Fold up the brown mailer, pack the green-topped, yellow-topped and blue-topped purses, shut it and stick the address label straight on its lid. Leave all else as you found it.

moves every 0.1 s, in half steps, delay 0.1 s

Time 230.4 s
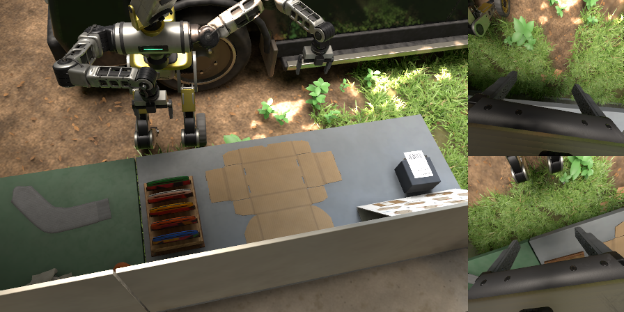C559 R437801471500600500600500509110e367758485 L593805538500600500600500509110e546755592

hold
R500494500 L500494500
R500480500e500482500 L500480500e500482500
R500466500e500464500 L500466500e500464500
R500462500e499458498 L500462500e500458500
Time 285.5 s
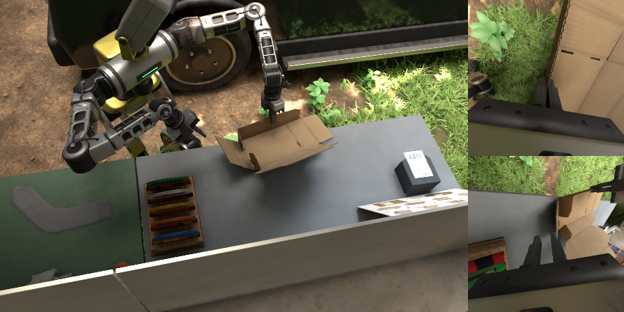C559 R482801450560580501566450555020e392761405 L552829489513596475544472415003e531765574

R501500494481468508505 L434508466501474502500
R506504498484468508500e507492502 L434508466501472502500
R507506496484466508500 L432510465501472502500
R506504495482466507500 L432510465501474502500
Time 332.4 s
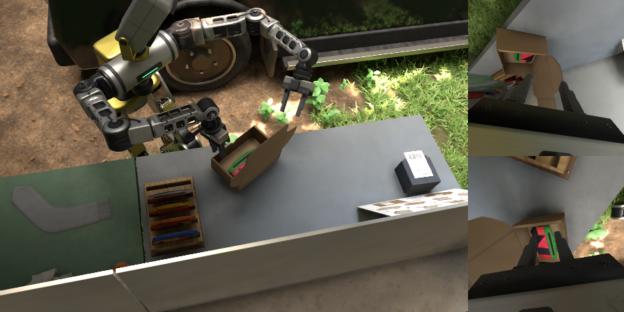C559 R494804433518597482433526570034e417750417 L564792474475562426579470447055e532768570

R423476429506502508500
R426480429506504508500
R430484431508510506500
R439492431507518505500
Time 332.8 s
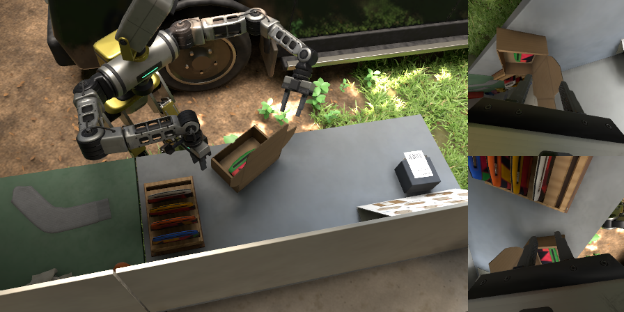C559 R480800419514598486434520573034e404750411 L564792474475562426579470447055e532768570

R445498434505524506500e451504488
R452506436504530505500e461504490
R456508437504534502500e467508491
R459512441504536502500e471510493
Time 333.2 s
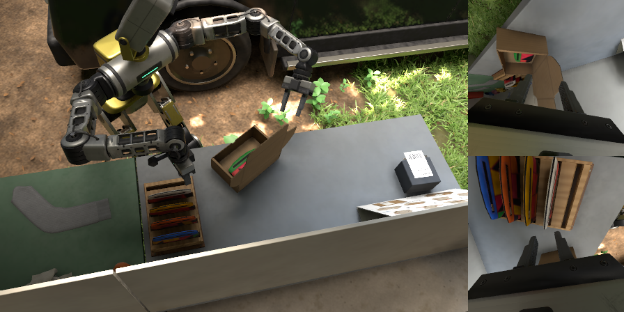C559 R468800405508599488449515585034e393752408 L564792474475562426579470447055e532768570

R459512441505538503500e475508495 L500500500
R460510439504538505500
R461510444503536503500
R476506465501522502500
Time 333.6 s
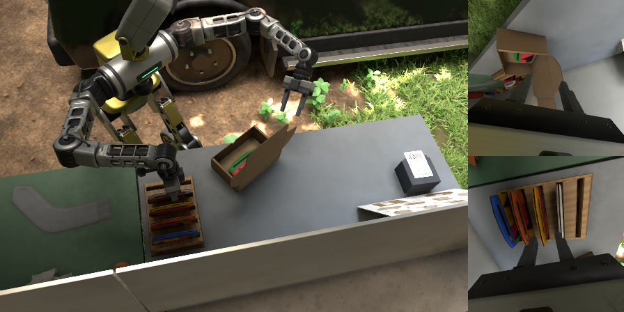C559 R460802392503599490474511596034e387754406 L564792474475562426579470447055e532768570

R491502489500508500500
R500500500
hold
R500506500503500500500
